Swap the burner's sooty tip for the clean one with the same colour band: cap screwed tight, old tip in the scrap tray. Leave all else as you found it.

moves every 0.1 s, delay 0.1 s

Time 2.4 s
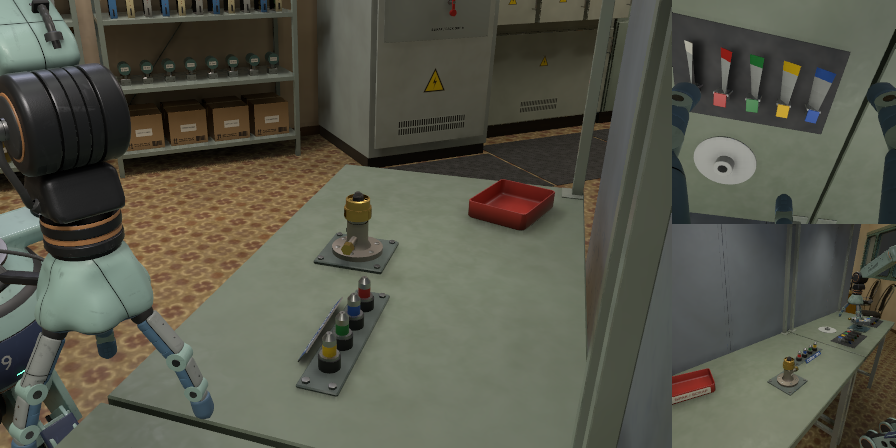C524 R451591365500600500562500578142t500418647i571541647m429541647e398490422

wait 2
B499503500
B499506500
B498509500
B497511500
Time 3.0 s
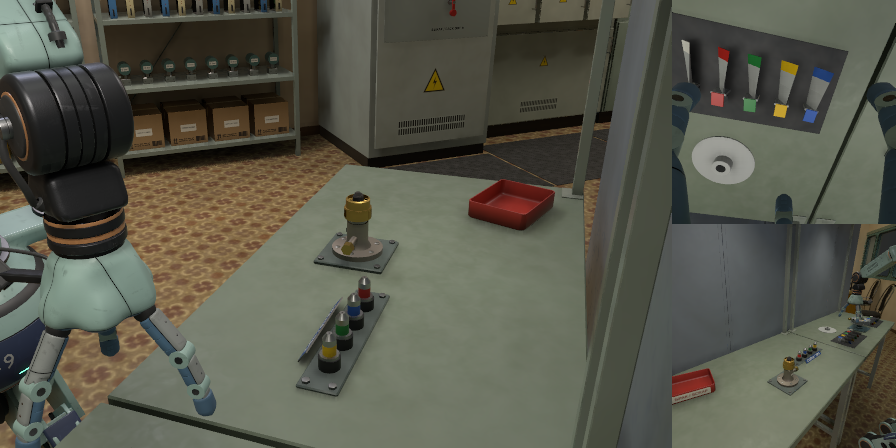C524 R452591366500600500562500578142t500418647i571541647m429541647e398490423

B497514500
B497516500
B496519500
B495521500
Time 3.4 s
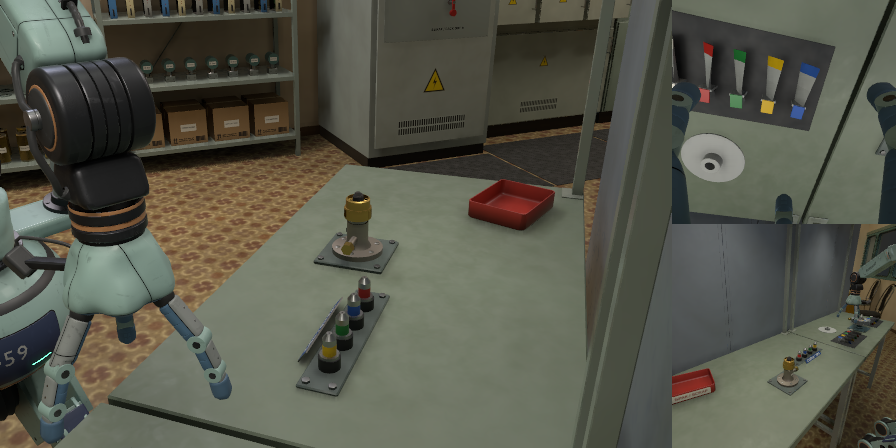C524 R455592372500600500562500578142t500418647i571541647m429541647e401490428

B494524500
B494526500
B494528500
B494530500
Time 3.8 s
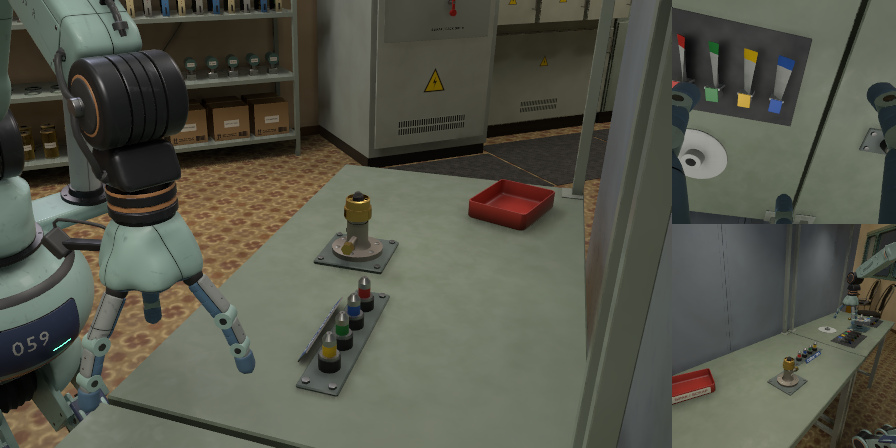C524 R459591382500600500562500578142t500418647i571541647m429541647e405490437

B493532500
B492533500
B492534500
B492536500
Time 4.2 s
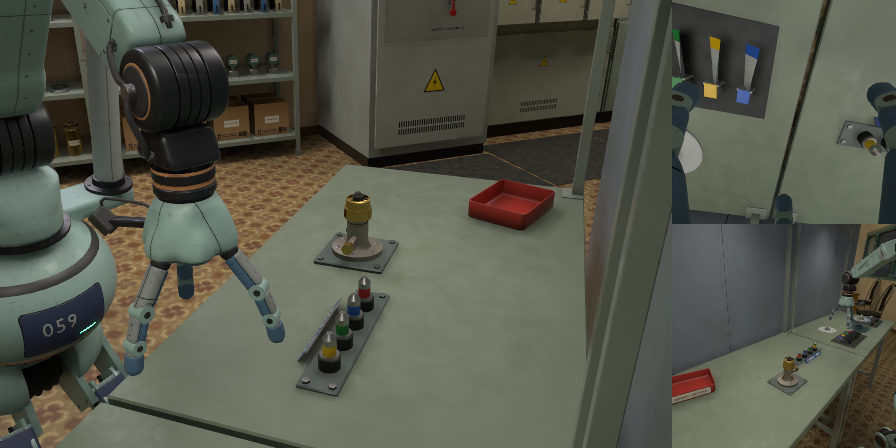C524 R466591395500600500562500578142t500418647i571541647m429541647e411490450

B492537500
B492538500
B491539499
B491539499
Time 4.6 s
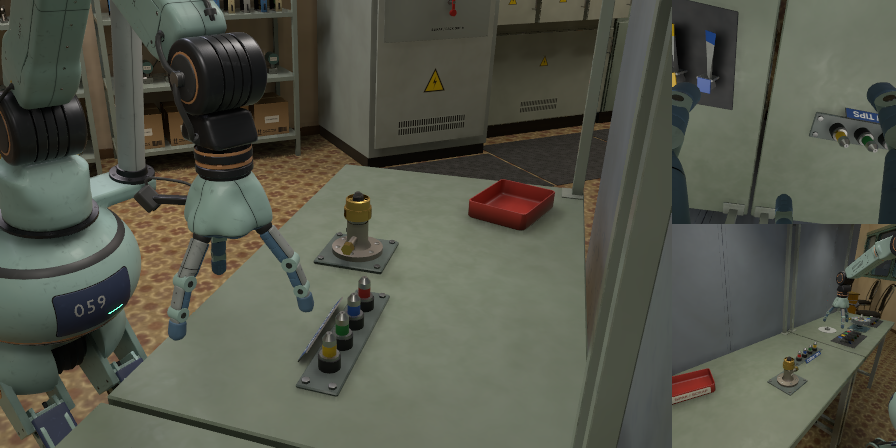C524 R473592410500600500562500578142t500418647i571541647m429541647e418490465

B491540500
B491540500
B491540500
B492539500
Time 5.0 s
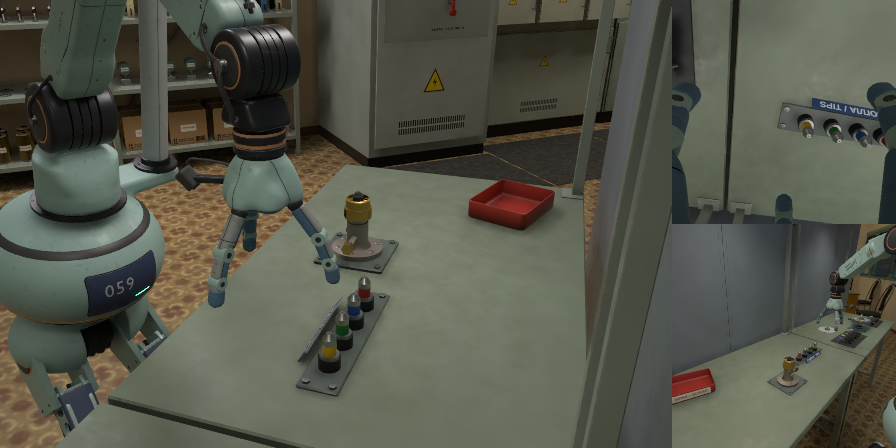C524 R481592426500600500562500578142t500418647i571541647m429541647e426490481

B492538500
B491538500
B491537500
B492536500
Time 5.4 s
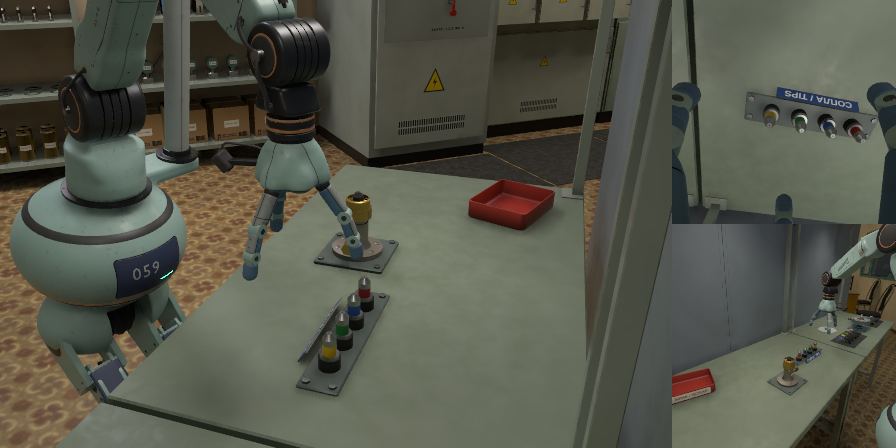C524 R488592442500600500562500578142t500418647i571541647m429541647e434490497

B493535500
B493534500
B493532500
B493531500
